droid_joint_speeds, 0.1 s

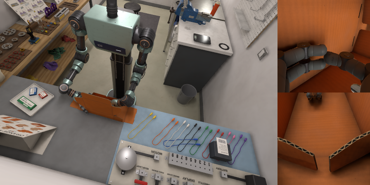R joints -3 8 85 71 -87 -8, 392 -87 871, -1 88 -47, 100 1 0, 126, tips 0 -87 137, 12 83 140, -12 81 142. L joints -9 -4 102 40 -93 92, 370 52 872, 1 -70 -71, 1 -71 70, 0, tips 0 9 128, 12 -4 129, -12 -4 129. Torso joints 823. Base. Camera 863 343 1914, -56 -7 -83, -27 96 10

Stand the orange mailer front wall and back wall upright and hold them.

[0.00, 0.00, 0.00, 0.00, 0.00, 0.00, 0.00, 0.000, 0.017, 0.015, 0.000, 0.000, 0.000, 0.000, -0.029, 0.002, -0.03, 0.82, 0.48, 1.03, -0.06, 0.49, 0.89, 0.000, 0.075, 0.016, 0.000, -0.077, 0.003, 0.000, -0.077, 0.006, 0.001, 0.000, 0.000, 0.00]
